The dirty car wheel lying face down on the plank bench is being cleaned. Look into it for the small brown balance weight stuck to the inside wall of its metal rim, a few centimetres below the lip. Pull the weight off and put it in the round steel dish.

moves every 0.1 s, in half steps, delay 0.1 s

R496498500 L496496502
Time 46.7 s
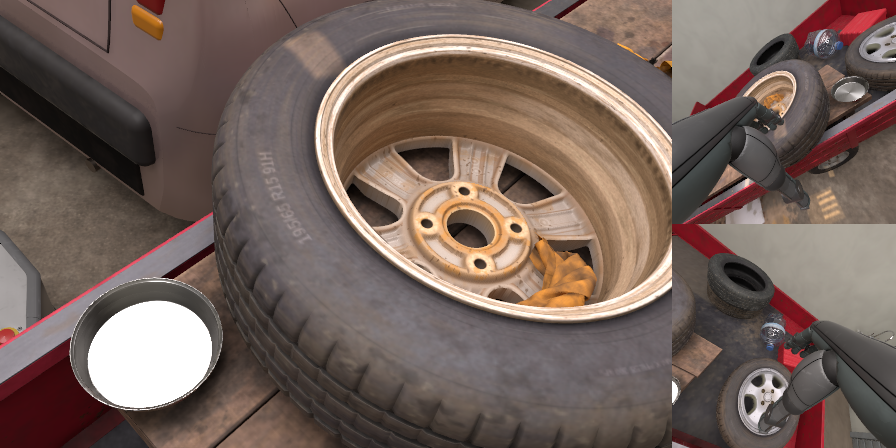C551 R439530267500600500572500431114t518487647i525624648m505625649r485625645l467623622e368542296 L469576419500600500428500569114t518513647i525376648m505376649r485375645l467377622e438493518

Lm500502500
Li498500500m500523498r500512501l500503501
Li495500500m500552482r500549492l502526508
Li494500499m502563454r502569465l507563495
Lm503544450r503557437l509570461
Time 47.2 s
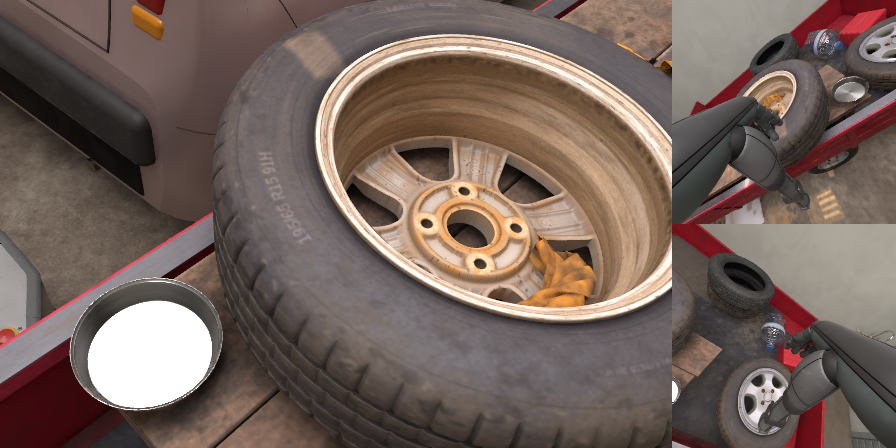C551 R439530267500600500572500431114t518487647i525624648m505625649r485625645l467623622e368542296 L469576419500600500428500569091t518513647i520377648m505431627r485428633l469411630e438493518

Lm502517466r503525446l506543446
Lm501504487l501511459
Li499500500m500501493l500500485
Lm500500495l501500497
Ll501500498
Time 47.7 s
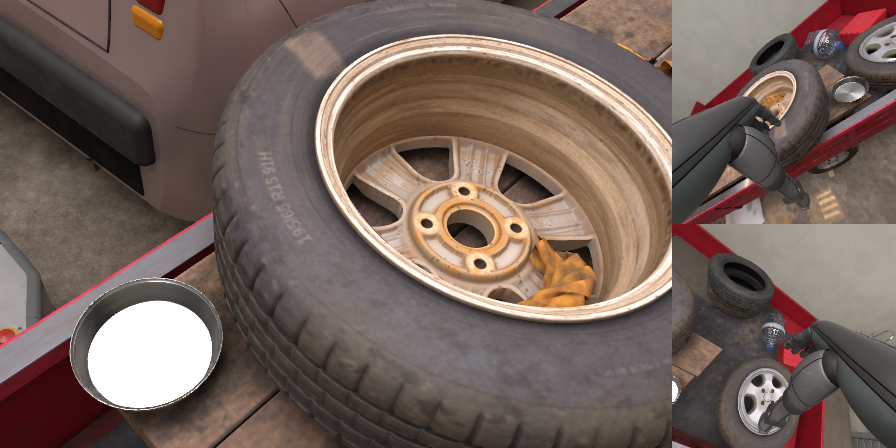C551 R439530267500600500572500431114t518487647i525624648m505625649r485625645l467623622e368542296 L469576419500600500428500569083t518513647i518376647m507448590r488453579l475455574e438493518

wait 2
Ll500499499
Ll500499499
Lt500499500i500504501l500499499
L509500491496500500500t500496501i500510502
L527506477491500500500t500493501i500512501
L547514459487500501500t500491501i500512501
L562522443486500502500t500490500i500510500
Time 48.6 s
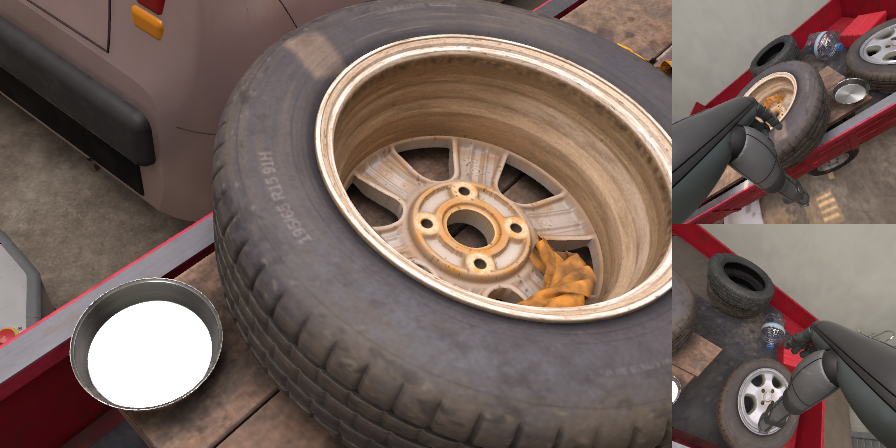C551 R439530267500600500572500431114t518487647i525624648m505625649r485625645l467623622e368542296 L472577416499600497428501569071t518507648i518388649m507448589r488453579l474454572e437505518

L574526431485502505500t500490500i500510499
L579528419484504508500t500490500i500510493
L585528412484504509500t500490499i500510488
L585530408487504510500t500490494i501509484
R496498500 L587530407490506511500t500489487i502509487
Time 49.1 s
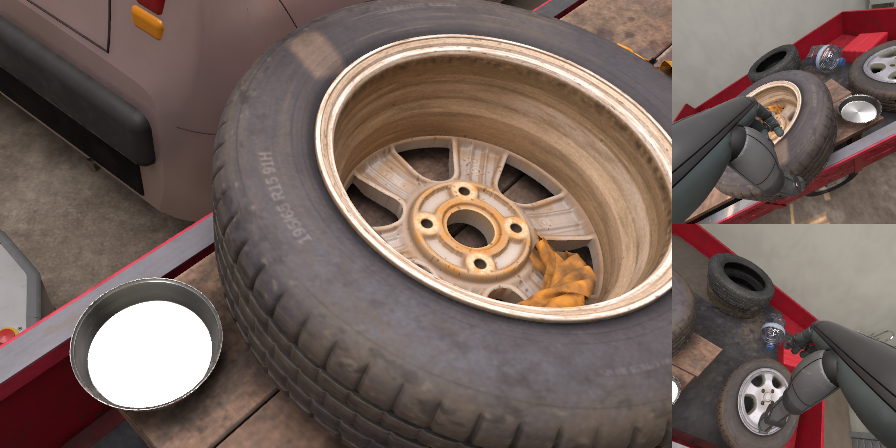C551 R439530267500600500572500431114t518487647i525624648m505625649r485625645l467623622e368542296 L488583400493599486429505570045t518490648i518407639m507448589r488453579l474454572e439542502

L586532405490506511500t501490483i502509493
L587532407490506511500t501491486i501504498
L585536408492506510500i500503500
L581540408492506510500t500497497
L575546406492504510500t500498499
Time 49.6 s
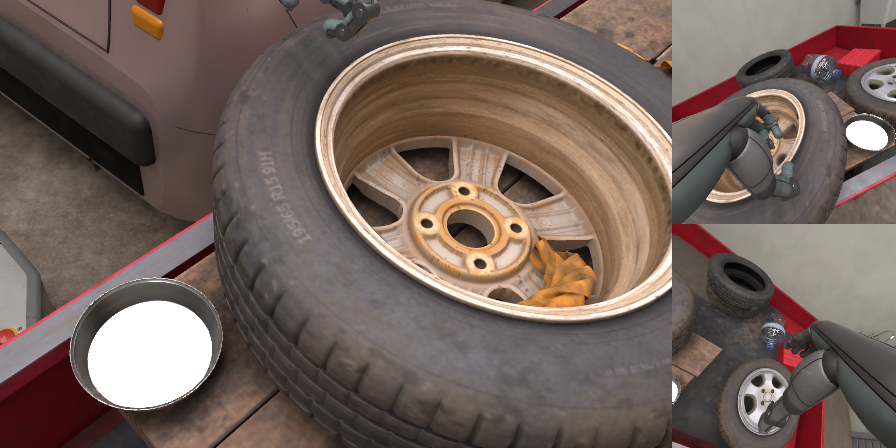C551 R439530267500600500572500431114t518487647i525624648m505625649r485625645l467623622e368542296 L505590381483597480432503573026t520476629i520416629m507448589r488453579l474454572e446557478

L571552406492504510500t500498500
L566558405493504510500t500499500
L558562407493502508500t500498500i500503499m500500499r500499499l501500499
L549568411492502506500i500501500
L536568421491500504500t500498500i500502500l500500499
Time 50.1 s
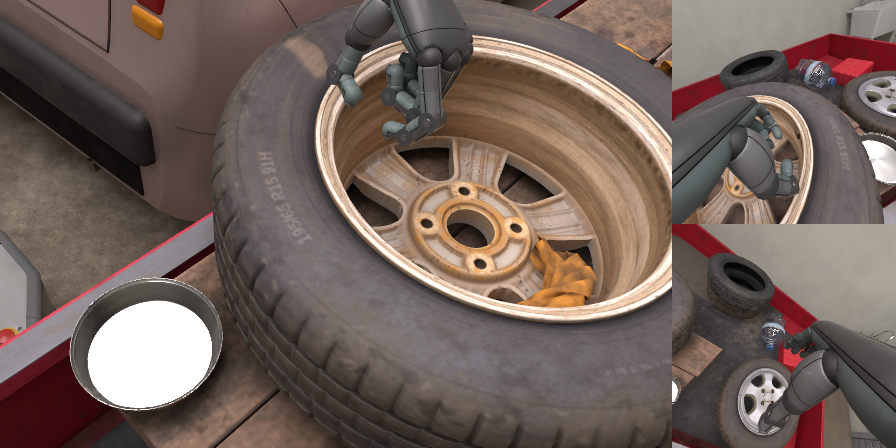C551 R439530267500600500572500431114t518487647i525624648m505625649r485625645l467623622e368542296 L521603358472593475435501576022t519473628i520418629m507448588r488452578l475454571e454562441

L524558438495500503500i500499500
L513544457496498500500m500500501r500500501
L508530474497498499500
L502522486l501500500
L501510493
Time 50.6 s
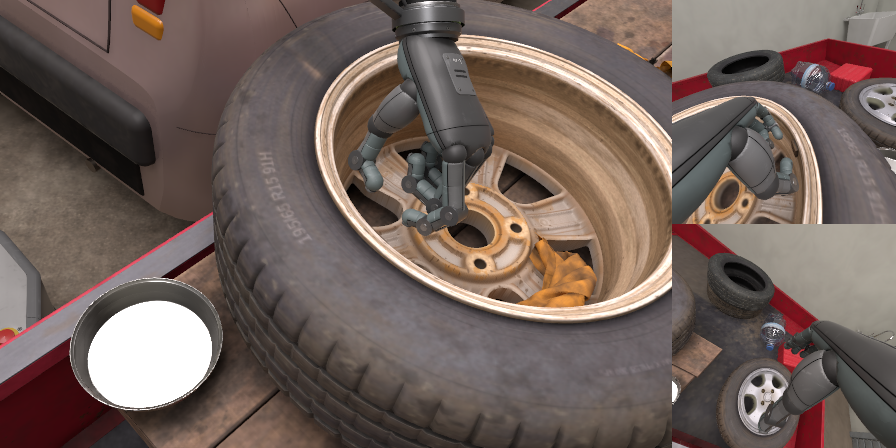C551 R439530267500600500572500431114t518487647i525624648m505625649r485625645l467623622e368542296 L526614346469591471436503577020t520471628i520417629m507448589r488452579l474454571e455561427

hold
hold
hold
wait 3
L494494501
L494492501
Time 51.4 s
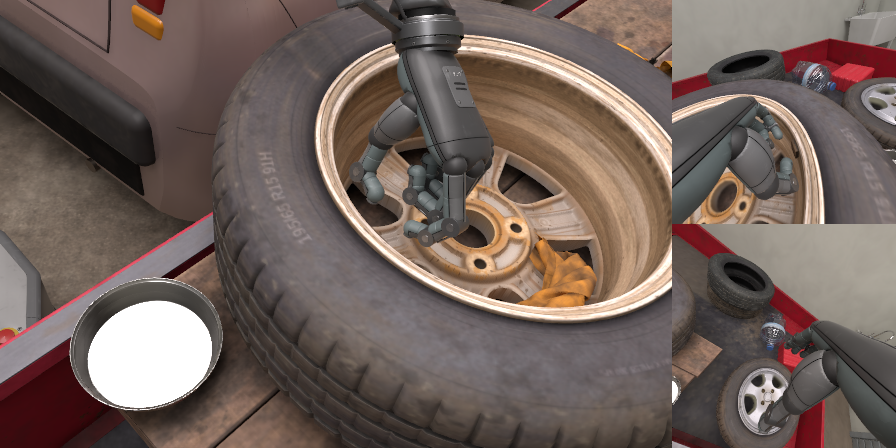C551 R439530267500600500572500431114t518487647i525624648m505625649r485625645l467623622e368542296 L526615345470591471436503576020t520471628i520417629m507448589r488452579l475454571e455561426

hold
hold
hold
L497504497498498501500
L494512492
L491520484
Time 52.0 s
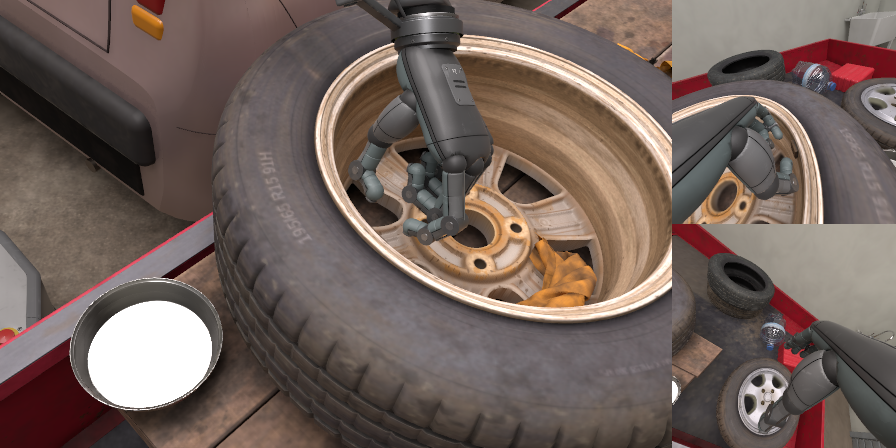C551 R439530267500600500572500431114t518487647i525624648m505625649r485625645l467623622e368542296 L526614345470591470435503576020t520471628i520417629m507448589r488452579l475454571e455561427

L489520481
L485514483
L483506486
hold
Lt502500500
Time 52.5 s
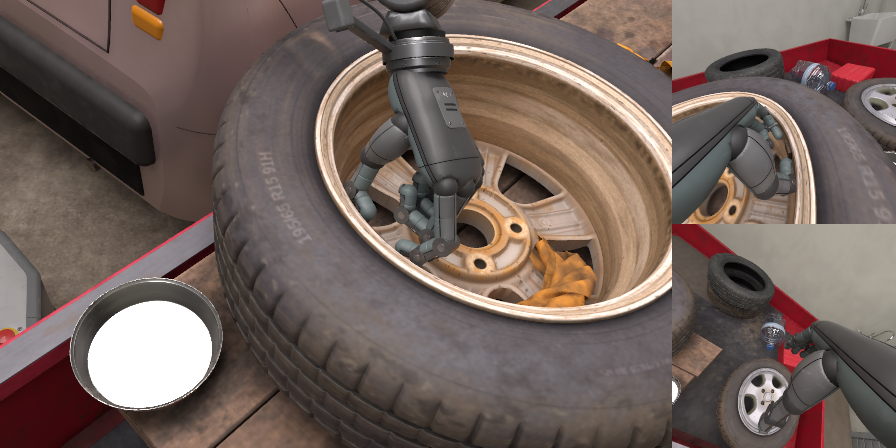C551 R439530267500600500572500431114t518487647i525624648m505625649r485625645l467623622e368542296 L525618342470590470435504576020t518471628i520417629m507448589r488452579l475454571e454562424

L492498497500498500500
Lt504501501
hold
hold
L489498496t503497500i500503500
Lt503495500i500505500
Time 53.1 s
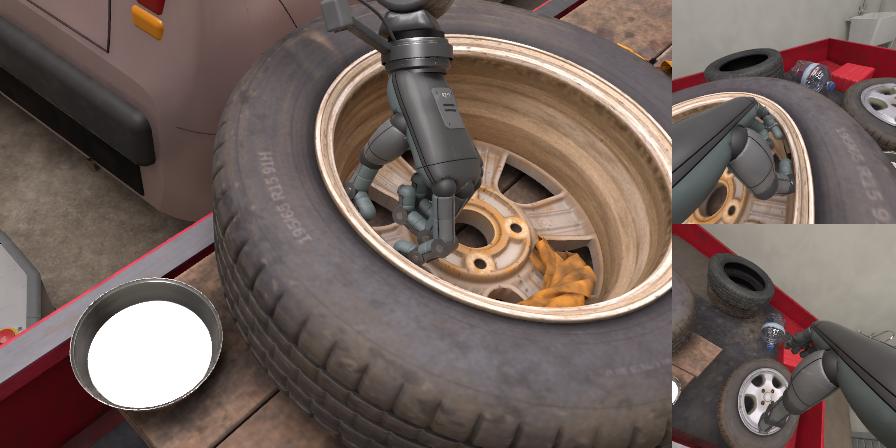C551 R439530267500600500572500431114t518487647i525624648m505625649r485625645l467623622e368542296 L525618342469590470435503576020t518471628i520418629m507448589r488452579l475454571e454562424

hold
Li500505500
Li500505500
Lt503498500i500499500
L491498495t503497500i500499500
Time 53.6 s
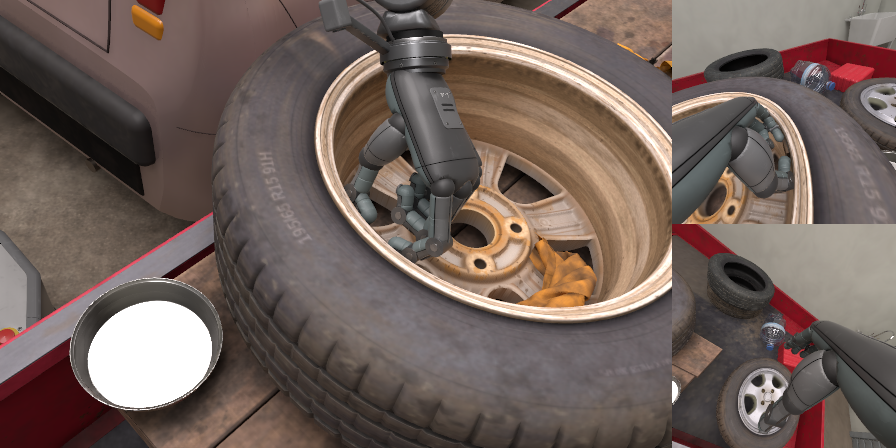C551 R439530267500600500572500431114t518487647i525624648m505625649r485625645l467623622e368542296 L524618342469590470435503576013t517467628i521423630m507448589r488452579l475454571e454563424

Lt503496500
hold
Lt503496500
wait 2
L488498503
L484498508
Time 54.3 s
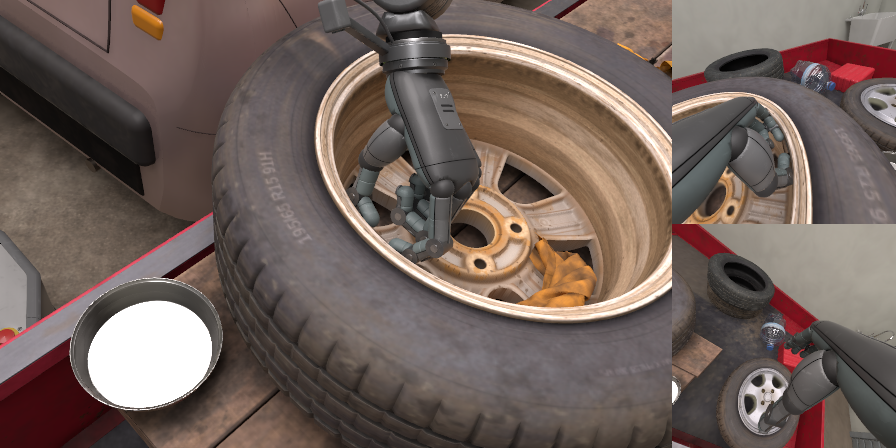C551 R439530267500600500572500431114t518487647i525624648m505625649r485625645l467623622e368542296 L524618341469590470435503576010t518462628i521422630m507448589r488452579l475454571e453563424

L484498508
Lt503500500
Li500501499
Lt502501500
Lt502501501
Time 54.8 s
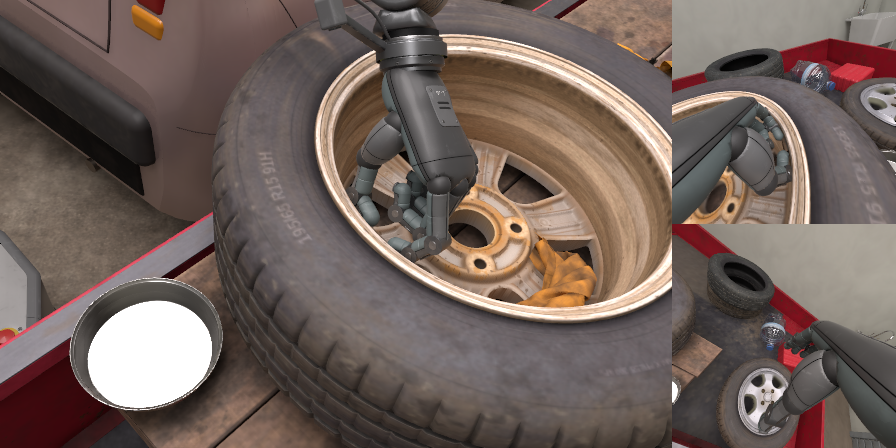C551 R439530267500600500572500431114t518487647i525624648m505625649r485625645l467623622e368542296 L523619342470590470435503576007t518458627i520419630m507448589r488452579l475454571e453564426

Lt502501501i500501499
hold
Lt502500501
Li500501500
hold
Li500501500
L497498493
L504498485t502504500
L512498474t503497497i501508497m500500498r500500498l500500499
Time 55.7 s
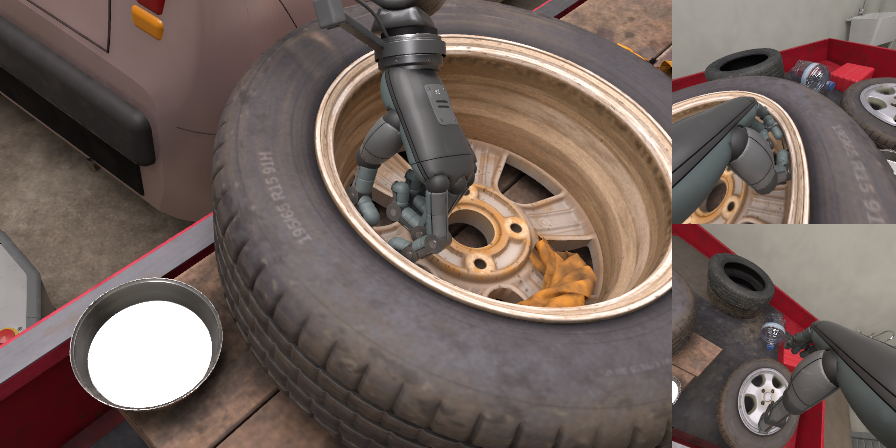C551 R439530267500600500572500431114t518487647i525624648m505625649r485625645l467623622e368542296 L523619343469590470435503576007t518457628i520417630m507448589r488452579l475454571e453564426

L516498468t504489493i503515493m500500496r500500496l500500497
L512496473t504480490i503517492l501500497
L506496480t504477489i502511495m500500496r500500496l501499497
L496496491m500500496r500500497l501499497
L487498501m500500496r500500497l501499497
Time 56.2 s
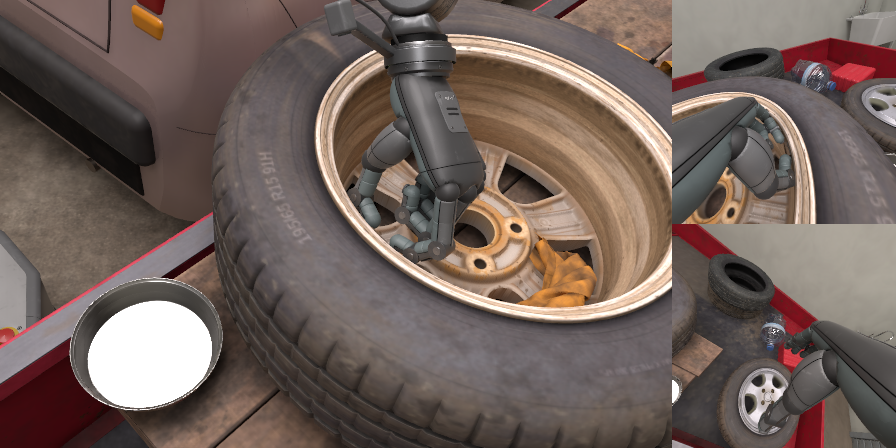C551 R439530268500600500572500431114t518487647i525624648m505625649r485625645l467623622e368542296 L525619341469590470435503576010t519465629i522428626m507448583r488452574l475453567e455561421

L491498504m500500496r500499497l500500497
L495500504t504477489m500500496r500499497l500500497
R495496503 L499502507m500500496r500499497
L502502508r500499497l500499498
L503504507i502511495m500499498
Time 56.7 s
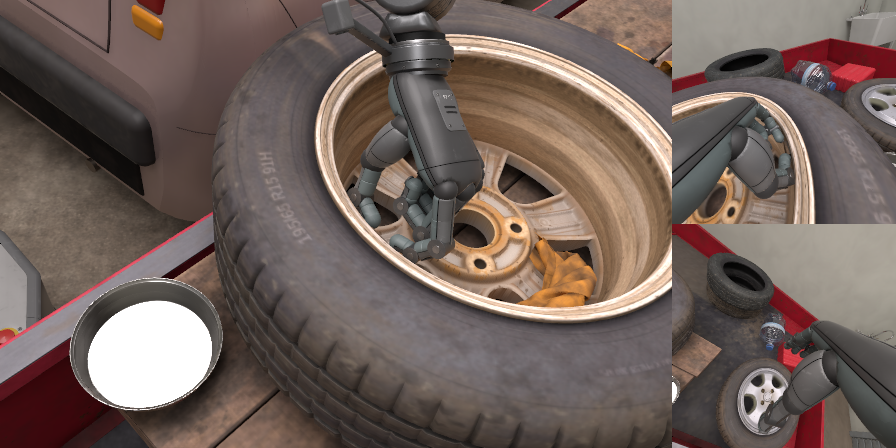C551 R439530266500600500572500431114t518487647i525624648m505625649r485625645l467623622e368542296 L525619341469590470435503576008t519463629i521425627m508448577r489451569l475452562e454562423

L506502508r499499498l500499499
L506502508
L506500508
L509494500t501480490i501505499m500499499r500499499l500499499
L504496498t501489496i501506499
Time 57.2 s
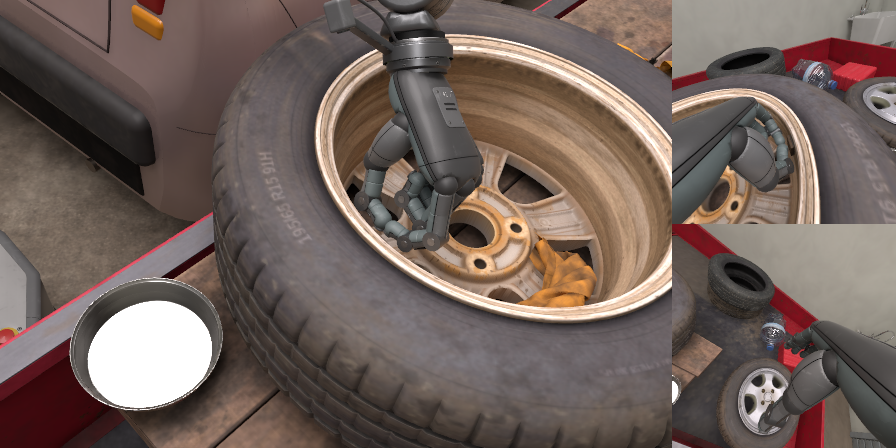C551 R439530267500600500572500431114t518487647i525624648m505625649r485625645l467623622e368542296 L526619343470590469434504575000t522448622i523434623m508447575r488450567l474451561e455561423

R492498497 L498494501t498510505i498494506m500501513r500502512l501503510
L497492503t499508504i499498505m500502514r500503512
L499494507t499503503i499500504
L502496508t500497502
L505496506t500496501i500504501
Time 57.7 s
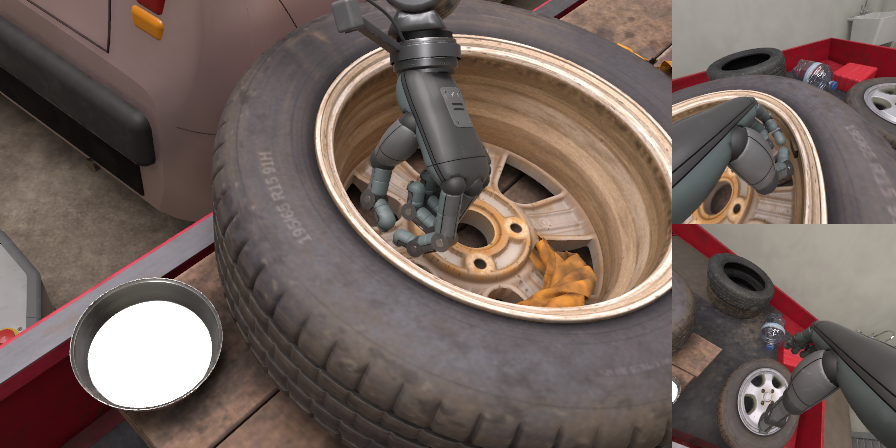C551 R439530267500600500572500431114t518487647i525624648m505625649r485625645l467623622e368542296 L527619344470590469434503575000t521453627i522431629m508449588r488452578l475454570e455561423

L504496505i501505500
L503496505i501505500
L501496506t501496498i501504498
L501494506t501494497i501505497m500500496r500500496l501500497
Lt500497498i500502498
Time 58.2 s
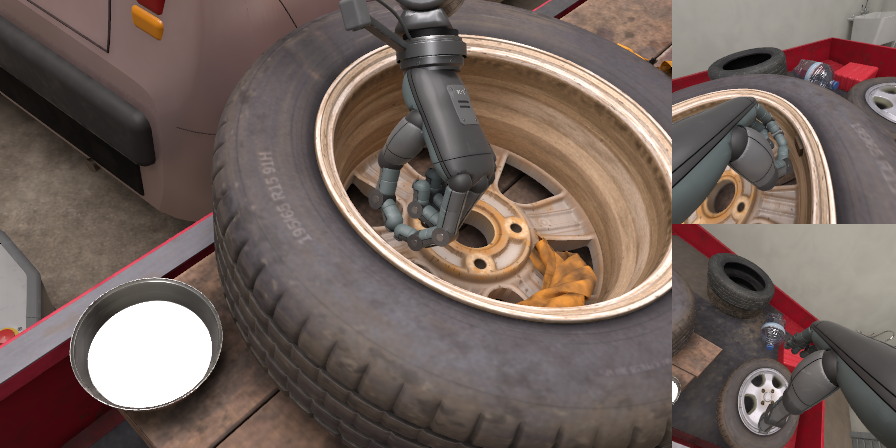C551 R439530267500600500572500431114t518487647i525624648m505625649r485625645l467623622e368542296 L529619345470590469434503575000t521450628i523436630m508448588r488452579l475454571e456559423

Lm500500496l501500497
Lm500500496r500499497l500499498
Lt500498499l500499498
Lr500499498
Li500502499l500499499
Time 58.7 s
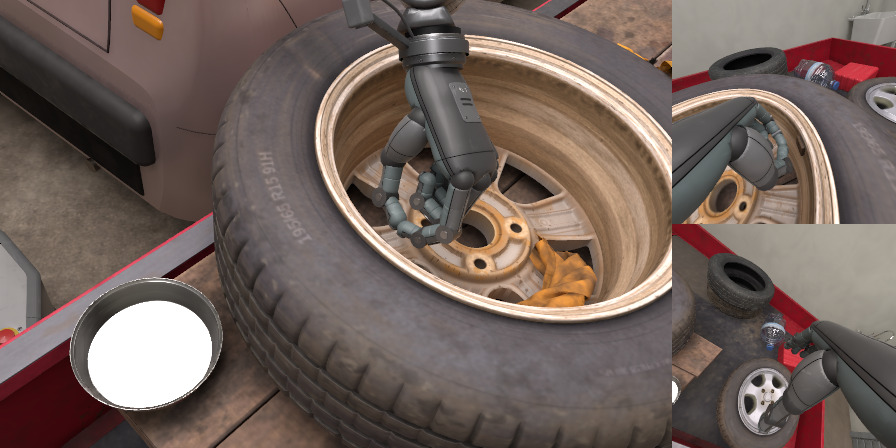C551 R439530267500600500572500431114t518487647i525624648m505625649r485625645l467623622e368542296 L529619345470590469434503575000t521449628i522435630m508448581r488451573l475453565e457559423

Lt500499499
L494496501i500501499
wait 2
L498494501
L513482514
L528470527
L525472526
L511482515
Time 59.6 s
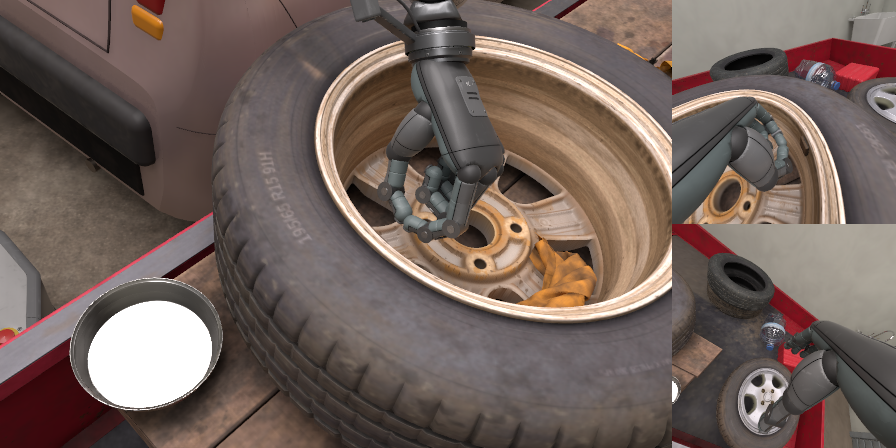C551 R439530267500600500572500431114t518487647i525624648m505625649r485625645l467623622e368542296 L533617348470590469434504575000t520450628i522435629m508448581r488451572l475452565e459555423

hold
L496494502
hold
hold
Lt500499500i500500502
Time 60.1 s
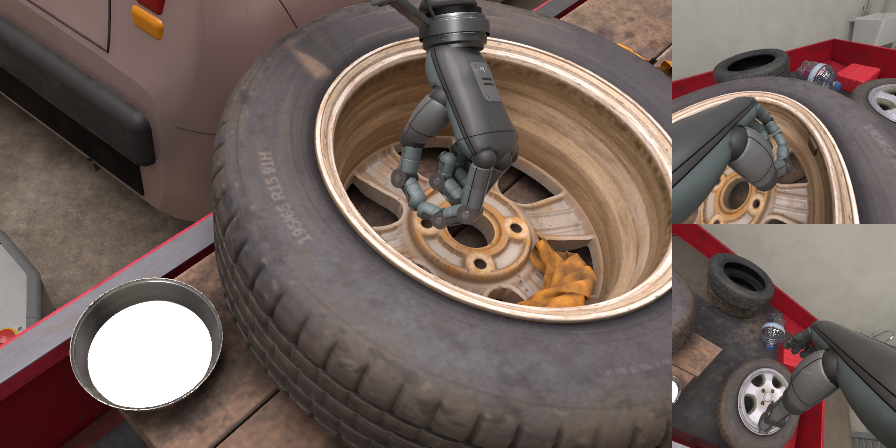C551 R439530267500600500572500431114t518487647i525624648m505625649r485625645l467623622e368542296 L534616349470590469434503575000t520450628i522435629m508448581r488451572l475452565e460555423

Lt500507508i497488513m500500501
Lt497531520i495465520m500500503r500500502l500500501
Lt498553519i495449514m500500506l500500502
Lt496551509i499458503m500500506r500499504l500500503
Lt500530500r500500502
